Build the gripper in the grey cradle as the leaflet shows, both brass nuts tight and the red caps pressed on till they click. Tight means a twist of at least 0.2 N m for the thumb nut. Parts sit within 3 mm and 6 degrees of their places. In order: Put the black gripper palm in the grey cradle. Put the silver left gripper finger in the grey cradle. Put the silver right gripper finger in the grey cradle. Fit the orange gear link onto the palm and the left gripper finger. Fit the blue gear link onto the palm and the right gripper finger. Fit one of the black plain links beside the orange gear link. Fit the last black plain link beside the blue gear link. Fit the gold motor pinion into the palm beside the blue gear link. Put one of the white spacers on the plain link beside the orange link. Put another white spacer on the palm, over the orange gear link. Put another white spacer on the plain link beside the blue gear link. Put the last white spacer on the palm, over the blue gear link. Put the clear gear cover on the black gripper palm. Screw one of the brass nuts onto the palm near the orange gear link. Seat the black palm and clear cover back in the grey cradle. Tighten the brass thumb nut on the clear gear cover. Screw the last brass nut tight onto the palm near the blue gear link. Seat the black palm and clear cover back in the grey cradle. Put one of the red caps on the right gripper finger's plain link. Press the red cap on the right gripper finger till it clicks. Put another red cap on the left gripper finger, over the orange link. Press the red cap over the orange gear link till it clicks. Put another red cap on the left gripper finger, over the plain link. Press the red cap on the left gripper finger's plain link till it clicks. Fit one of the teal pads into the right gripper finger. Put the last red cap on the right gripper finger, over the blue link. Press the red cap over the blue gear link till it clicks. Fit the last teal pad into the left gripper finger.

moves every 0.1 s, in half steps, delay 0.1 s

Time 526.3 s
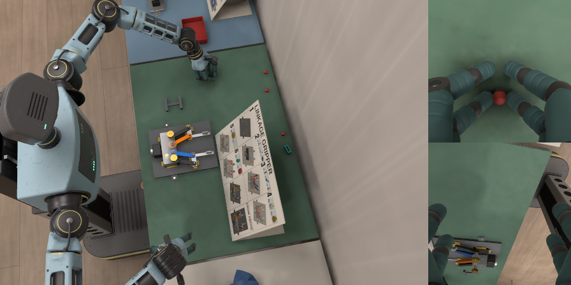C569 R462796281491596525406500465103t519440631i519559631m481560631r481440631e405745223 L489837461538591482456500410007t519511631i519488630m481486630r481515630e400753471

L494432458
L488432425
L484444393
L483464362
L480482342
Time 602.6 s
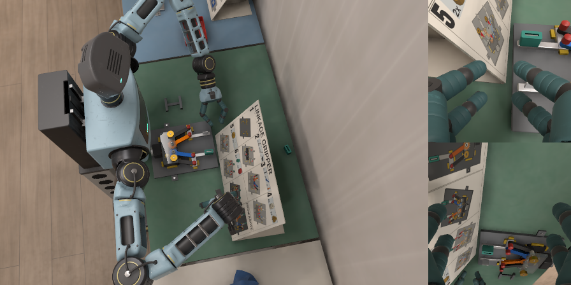C569 R499807317491596525406500466103t519440631i519559631m481560631r481440631e441756259 L497824405520559422403500475025t519521631i519479631m481479631r481521631e454741495

L645502522488472495500
L650500492488470493500
L647498462488470493500
L640498441487470491500
L633498422487470491500
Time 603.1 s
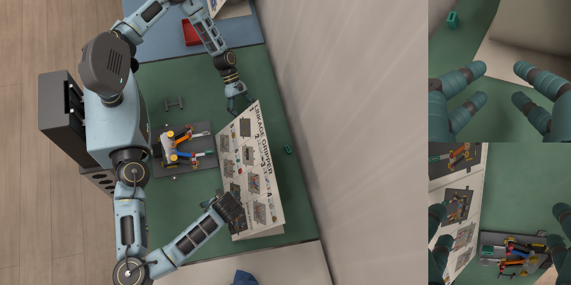C569 R499807317491597525406500466103t519440631i519559631m481560631r481440631e442756259 L526825409536553423410500457025t519521631i519479631m481479631r481521631e461748491

L626498409487468491500
L622498400487468491500
L613498396487468491500
L601498399489470490500
L584502407489472490500
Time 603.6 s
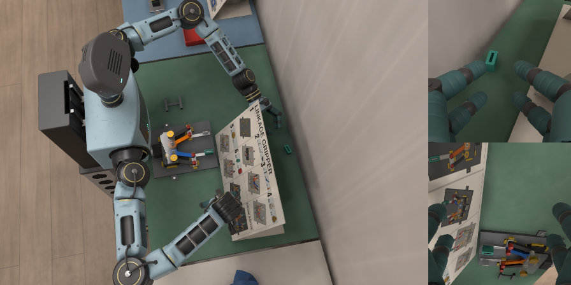C569 R499807317491597525406500466103t519440631i519559631m481560631r481440631e441756259 L550825394551545427418500442025t519521631i519479631m481479631r481521631e473763476

L562508427492476492500
L541516449492482494500
L522514472495488495500
hold
hold
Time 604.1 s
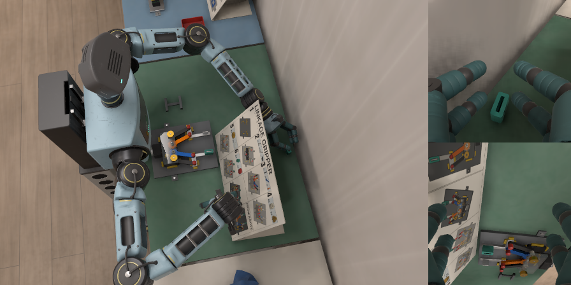C569 R499807317491596525406500466103t519440631i519559631m481560631r481440631e441756259 L566827379565538434428500430025t519521631i519479631m481479631r481521631e476778463

L500498498
hold
hold
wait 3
L498496499
hold
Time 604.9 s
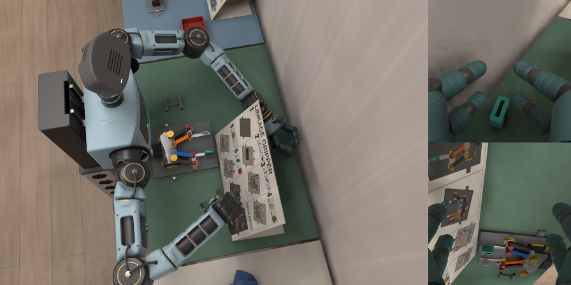C569 R499807317491596525406500466103t519440631i519559631m481560631r481440631e441756259 L566827378566537435429500429025t519521631i519479631m481479631r481521631e476780462

hold
L496498501
hold
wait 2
L497508503
L497518503500502500500
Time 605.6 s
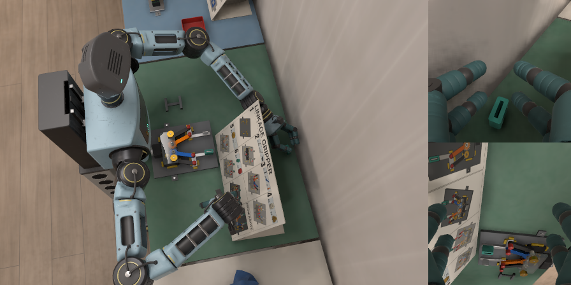C569 R499807317491596525406500466103t519440631i519559631m481560631r481440631e441756259 L566827378566537435429500429025t519521631i519479631m481479631r481521631e476780462

L497528503
L497532503
L497530503
L497526503
L497520503
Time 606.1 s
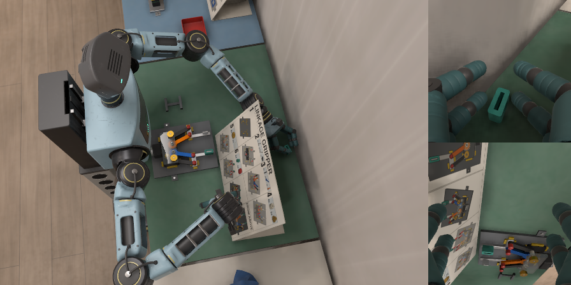C569 R499807317491596525406500466103t519440631i519559631m481560631r481440631e441756259 L566832378565537434429500430025t519521631i519479631m481479631r481521631e476782460

L496514501
hold
hold
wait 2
Lt500491500i500509500m500510500r500495500
hold
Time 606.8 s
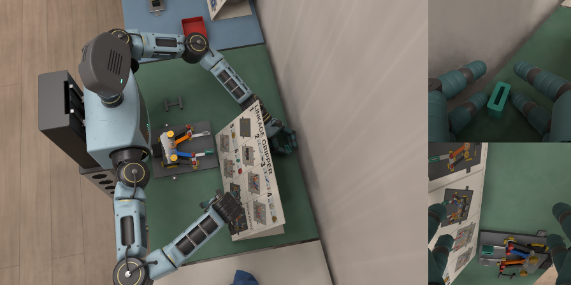C569 R499807317491596525406500466103t519440631i519559631m481560631r481440631e441756259 L566835378565537434429500430025t519521631i519479631m481479631r481521631e475784459

Lt500496500i500504500m500505500
Lt500497500i500504500m500504500r500495500
Li500502500m500504499r500497499
Lt500498499i500503499m500505498r500496498
hold
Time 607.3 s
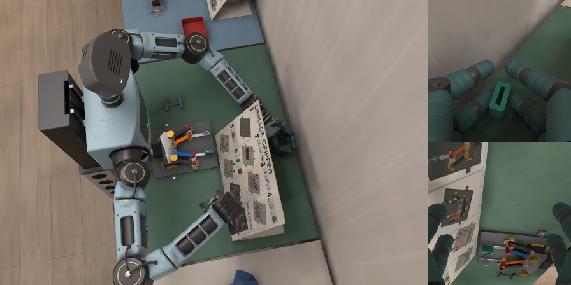C569 R499807317491596525406500466103t519440631i519559631m481560631r481440631e441756259 L566835378565537434429500430009t519513631i519487631m481486631r481517631e475784459

hold
Lm500503499r500496499
hold
hold
hold
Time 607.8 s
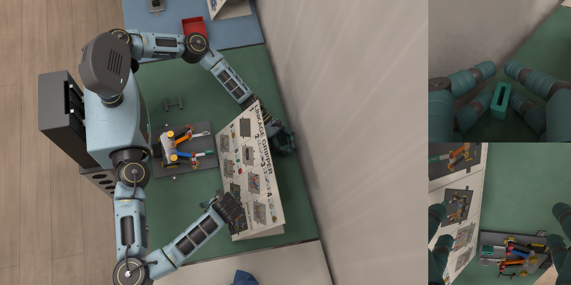C569 R499807317491596525406500466103t519440631i519559631m481560631r481440631e441756259 L566835378565537434429500430006t519512630i519489630m481487631r481517631e475784459

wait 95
L497488503
L495476505
L483462514
L466454529
L441464554500498500500
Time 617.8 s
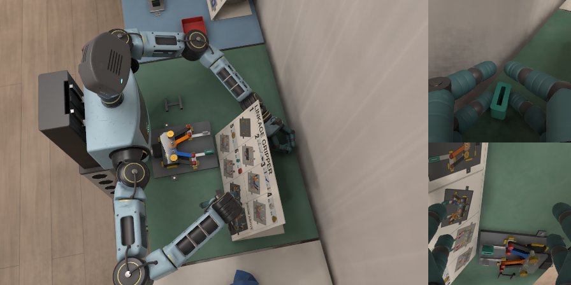C569 R499807317491596525406500466103t519440631i519559631m481560631r481440631e441756259 L565831379565537434429500430006t519512630i519489630m481487631r481517631e475783461

L416476576e432536611
L394488596500498500500e403552625
L379492610500498498500
L370496618500496498500e367538621
L367498621e356520611
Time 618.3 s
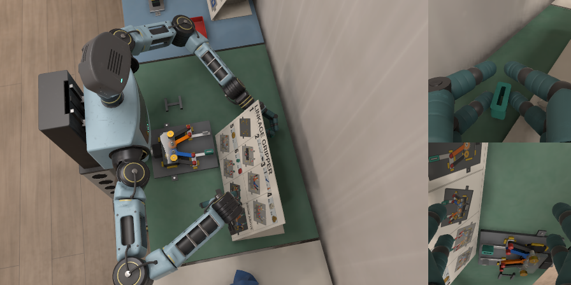C569 R499807317491596525406500466103t519440631i519559631m481560631r481440631e441756259 L547827395567538436431500428006t519512630i519489630m481487631r481517631e461789482

L365500622500498500500e350502601
L366502619500498500500e347482591
L377510610500498500500e355474572
L389522595500498500500e371472552
L415530572500498500500
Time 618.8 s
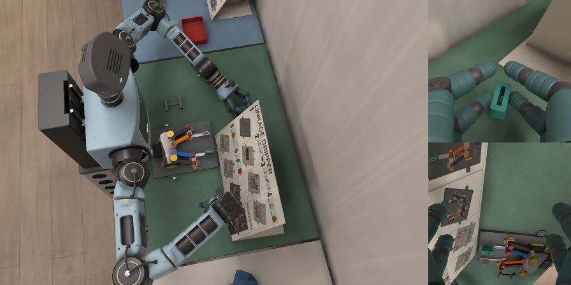C569 R499807317491596525406500466103t519440631i519559631m481560631r481440631e441756259 L522828419569538438433500426006t519512630i519489630m481487631r481517631e432791502

L440534550
L464526529
hold
hold
hold
